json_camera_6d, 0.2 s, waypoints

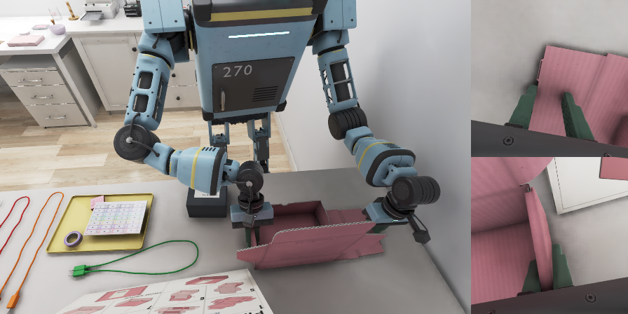R 49 249 680, 5 95 30, -99 8 -8, 9. L 403 220 716, -10 68 73, -99 1 -15, 35. Base. Camera 693, 1 -67 -74
{"right": {"position": [0.049, 0.249, 0.680], "rotation": [0.098, 0.296, -0.950, -0.994, 0.077, -0.078], "gripper": 0.009}, "left": {"position": [0.403, 0.220, 0.716], "rotation": [0.109, 0.735, -0.669, -0.989, 0.011, -0.149], "gripper": 0.035}, "base": [0.000, 0.000, 0.000]}

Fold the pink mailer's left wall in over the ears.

{"right": {"position": [0.047, 0.256, 0.687], "rotation": [0.096, 0.265, -0.959, -0.994, 0.075, -0.079], "gripper": 0.000}, "left": {"position": [0.394, 0.209, 0.701], "rotation": [0.110, 0.726, -0.679, -0.983, -0.022, -0.182], "gripper": 0.034}, "base": [0.000, 0.000, 0.000]}
